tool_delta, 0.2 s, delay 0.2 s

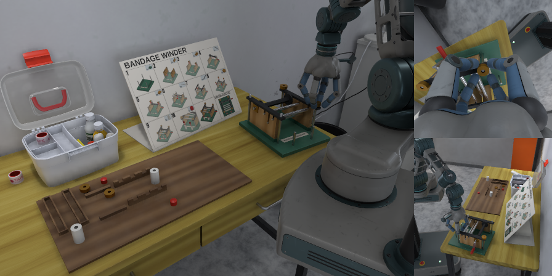R 364 491 1039, 0 100 -1, -55 -1 -84, 32, tips 0 -25 158, 25 0 158, 0 26 157, -25 0 157. Base. Camera 624, 0 52 85, 100 0 0

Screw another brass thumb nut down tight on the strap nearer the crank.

R500500500500500500479t500508498i488500496m500491498r510500497 B500500500
